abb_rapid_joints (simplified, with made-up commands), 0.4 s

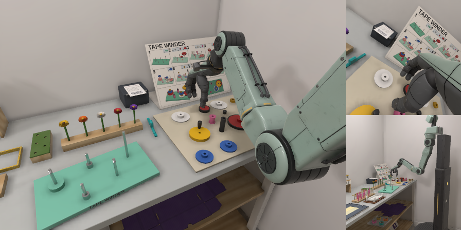R joints 1 14 105 7 -82 -10, 647 32 116, 0 0 -100, 98 18 0, 66, tips 20 14 149, 31 98 150, 8 98 150, -13 49 79. Torso joints 737. Base. Camera -12 271 483, 82 -18 -54, -21 -98 0
MoveAbsJ [1.3,13.6,105.0,7.2,-82.4,-10.2], v10, fine, tool0;
g_MoveTo 65.6;
Set_thumb [19.6,13.7,148.8];
Set_index [30.9,98.3,149.7];
Set_middle [8.2,98.4,149.9];
Set_ring [-13.4,48.6,79.3];
Set_torso [737.2];
Set_base [0.0,0.0,0.0];

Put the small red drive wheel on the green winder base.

MoveAbsJ [6.3,21.4,90.5,7.7,-75.5,-12.1], v300, fine, tool0;
Set_thumb [19.7,13.5,148.8];
Set_index [30.9,98.5,149.8];
Set_middle [8.2,97.7,149.9];
Set_ring [-13.4,48.9,79.5];
Set_base [-0.1,0.0,0.0];
